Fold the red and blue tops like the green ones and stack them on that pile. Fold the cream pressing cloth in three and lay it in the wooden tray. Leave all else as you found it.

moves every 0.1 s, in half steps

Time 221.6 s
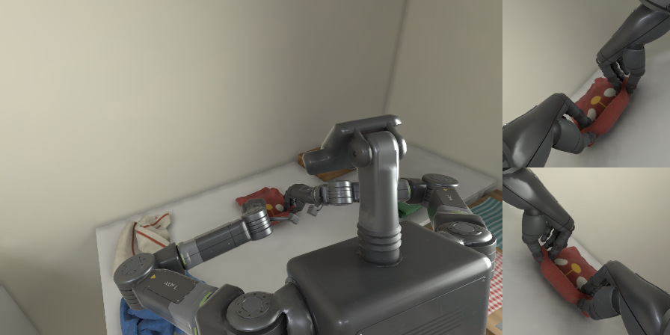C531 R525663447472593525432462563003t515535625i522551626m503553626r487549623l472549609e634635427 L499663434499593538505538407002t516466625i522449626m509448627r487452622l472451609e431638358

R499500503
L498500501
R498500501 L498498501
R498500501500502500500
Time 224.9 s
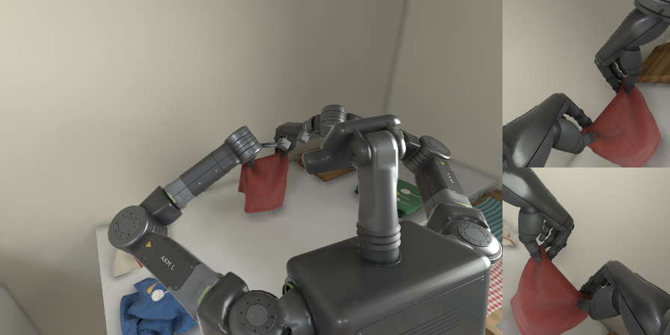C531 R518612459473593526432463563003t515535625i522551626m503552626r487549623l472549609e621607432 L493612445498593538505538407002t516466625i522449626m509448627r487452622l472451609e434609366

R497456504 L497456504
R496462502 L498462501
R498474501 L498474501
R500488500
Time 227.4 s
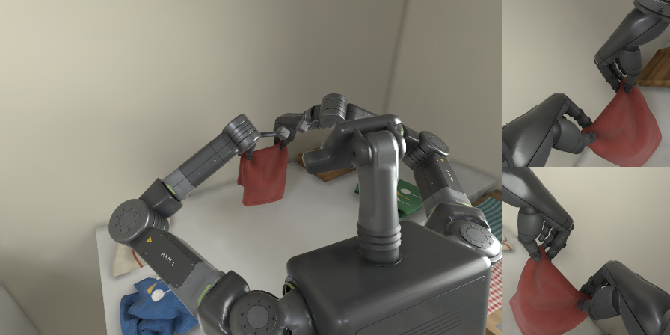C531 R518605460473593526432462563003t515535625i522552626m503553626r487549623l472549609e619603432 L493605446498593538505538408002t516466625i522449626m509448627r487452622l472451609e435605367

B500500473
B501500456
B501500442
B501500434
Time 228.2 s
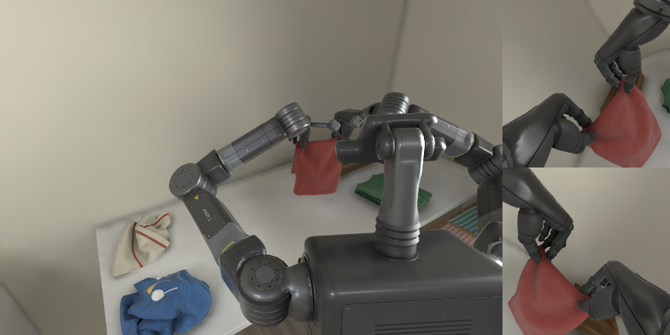C531 R568605465483593533457462582002t514535625i522551626m503553626r487549623l472549609e653603407 L540605460510593536474538411002t516466625i522449626m509448627r487452622l472451609e457605402

B501500464
R497498499499500498500 L497498499 B500500481
hold
hold
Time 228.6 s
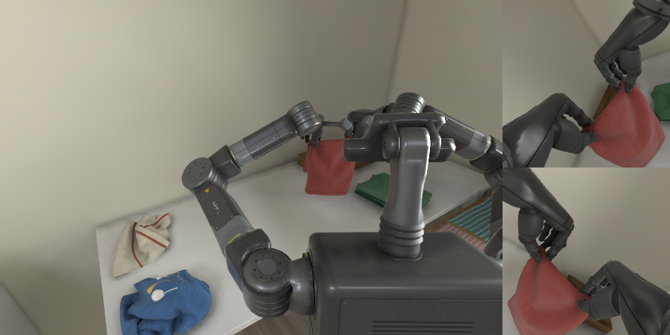C531 R575605465485593534460463584002t514535625i522551626m503553626r487549623l472549609e659603401 L547605461512593536470538412002t516466625i522449626m509448627r487452622l472451609e464605409

hold
hold
hold
hold
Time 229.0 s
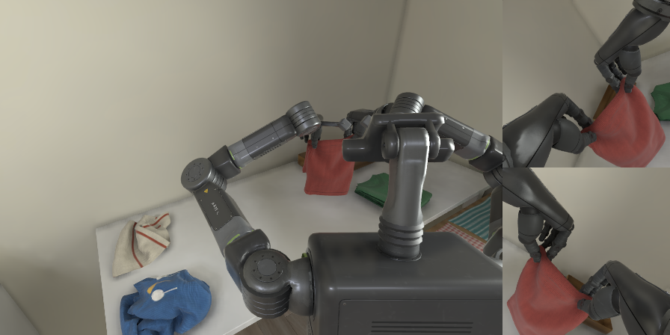C531 R575605465485593534460463584002t514535625i522551626m503553626r487549623l472549609e659603401 L547605461512593536470538412002t516466625i522449626m509448627r487452622l472451609e464605409

hold
hold
hold
hold
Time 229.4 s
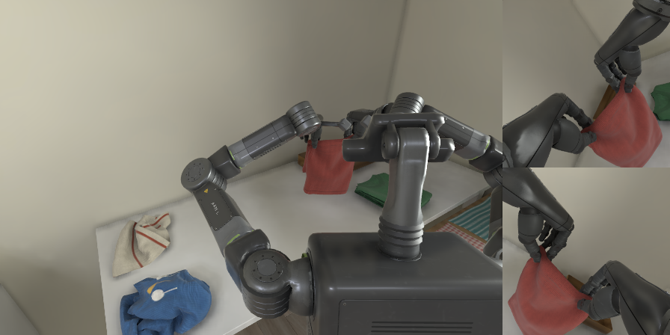C531 R575605465485593534460463584002t514535625i522551626m503553626r487549623l472549609e659603401 L547605461512593536470538412002t516466625i522449626m509448627r487452622l472451609e464605409

R510498506500498500500 L511498503500498500500
R519498515500496500500 L521496509
R529496523501496502500 L530496513502496499500
R529496525501496502500 L531496515503496501500
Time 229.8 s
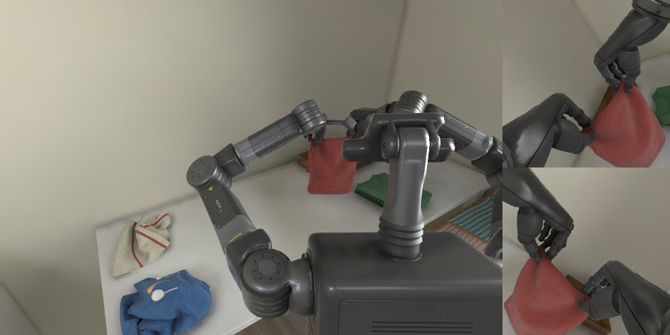C531 R579605468484593533459463583002t514535625i522551626m503553626r487549623l472549609e660604400 L551605463512592536472538412002t516466625i522449626m509448627r487452622l472451609e467604410

R530496527503494501500 L535496515503494501500
R531496528503492501500 L536496517502494499500
R538496532503492501500 L542496518502494499500
R540496535501492502500 L544496522502494499500
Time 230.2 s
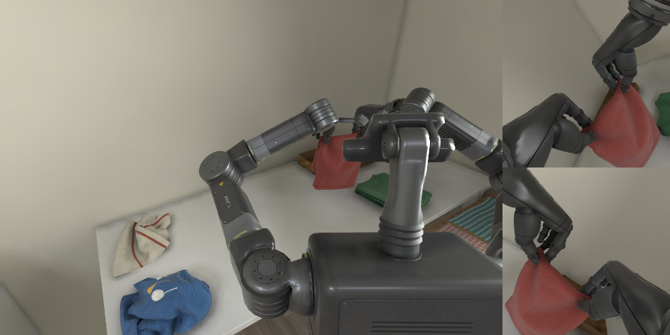C531 R585604474481592534454462580002t514535625i522551626m503553626r487549623l472549609e662606399 L558604467510592538476539411002t516466625i522449626m509448627r487452622l472451609e475603413

R543496538501492502500 L548496522502494499500
R545496541503490501500 L550496525502492499500
R548496542503490501500 L553496526503492501500
R548496542503490501500 L555494525503492501500e564482509
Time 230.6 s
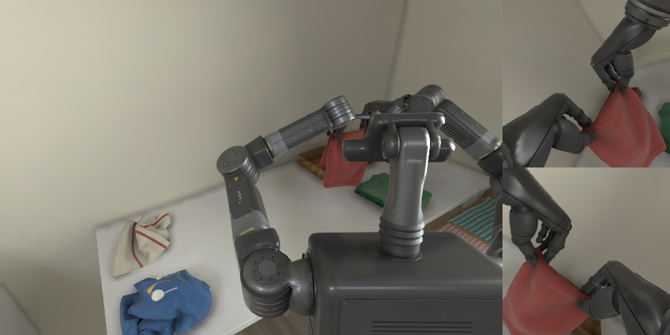C531 R595604483478592533450461577002t514535625i522551626m503553626r487549623l472549609e663608399 L568604472508592539480540410002t516466625i522449626m509448627r487452622l472451609e486601416

R548494542503492501500 L555494525504492498500
R546494543503492501500 L552494524504492498500
R543496541503492501500 L547496524502492499500
R539496538503492501500 L545496524502494499500
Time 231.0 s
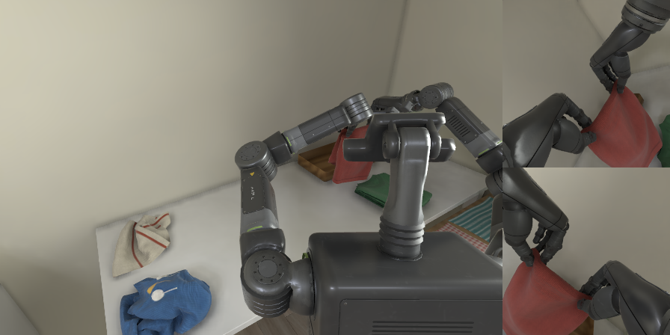C531 R604604491476591533445459573002t514535625i522551626m503553626r487549623l472549609e662609400 L579604478506591540485541410002t516466625i522449626m509448627r487452622l472451609e498598417

R537496535503492501500 L541496521502494499500
R535494531503492501500 L539496517504494498500
R530496527500494500500 L534494516
R527496524500494500500 L531496515502496499500t504460480
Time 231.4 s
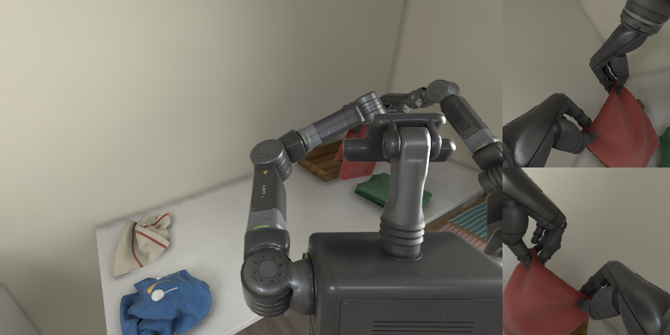C531 R610604497474591532442458570002t514535625i522551626m503553626r487549623l472549609e658609402 L586604481506591541488542410002t516466625i522449626m509448627r487452622l472451609e508597417

R523496522 L526496513503496501500e539484492
R522496520503496501500 L524496510503496501500e534482491
R513494511 L514494504
R505496504 L504496500
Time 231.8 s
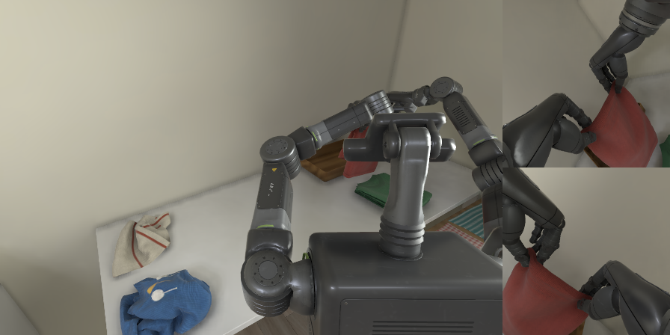C531 R614603501472590532441457568002t514535625i522551626m503553626r487549623l472549609e655607404 L591603484504590542490543410002t516466625i522449626m509448627r487452622l472451609e514594415

hold
hold
hold
hold
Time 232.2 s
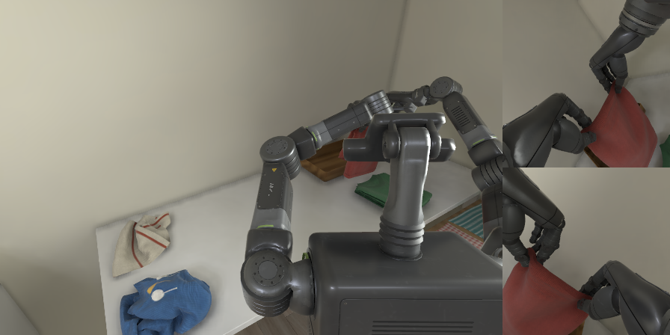C531 R614603501472590532441457568002t514535625i522551626m503553626r487549623l472549609e655607404 L591603484504590542490543410002t516466625i522449626m509448627r487452622l472451609e515595415

hold
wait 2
R496496497
hold
hold
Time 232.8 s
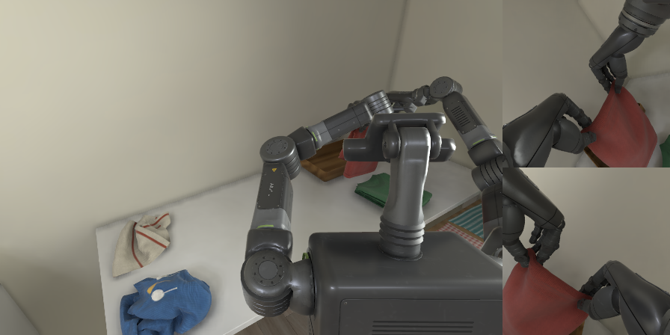C531 R614603501472590532441457568002t514535625i522551626m503553626r487549623l472549609e655607404 L591603484504590542490543410002t516466625i522449626m509448627r487452622l472451609e515595415

hold
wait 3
R499506494 L500506496
R502516492 L502516492e500498500
R506524490 L504524491e498500501
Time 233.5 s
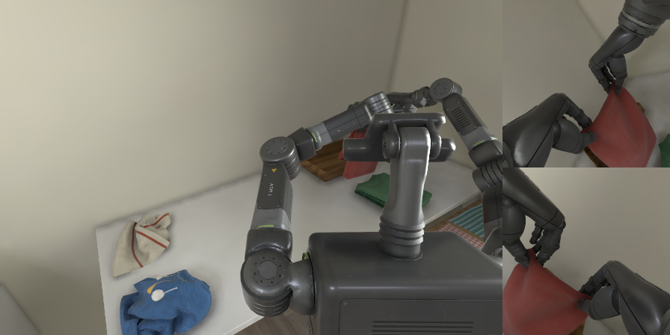C531 R614605501472591532441457568002t514535625i522551626m503553626r487549623l472549609e656609404 L591605484504590542490543410002t516466625i522449626m509448627r487452622l472451609e514595415

R506522490499498498500e514512492 L504522491499498498500e499496498
R505522488499498498500 L505520488e502498499
R508516486 L506516485e504494498
R508516482 L507516483e504494498
